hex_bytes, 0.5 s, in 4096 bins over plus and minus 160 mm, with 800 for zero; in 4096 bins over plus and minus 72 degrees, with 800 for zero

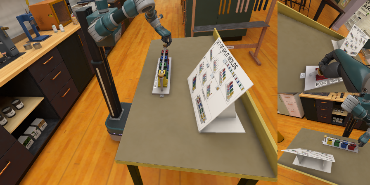R 136 496 1150, 1 100 0, 77 -1 -64, 0, tips 30 54 116, 23 58 124, 7 60 124, -10 43 56, -22 42 51. Base. Camera 1481, -9 62 78, 99 14 0

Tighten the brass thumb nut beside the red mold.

7F47E77417FB8028008A67B15718A082998C85280C99E86A8077E786E7FA7E683B7F77FF801
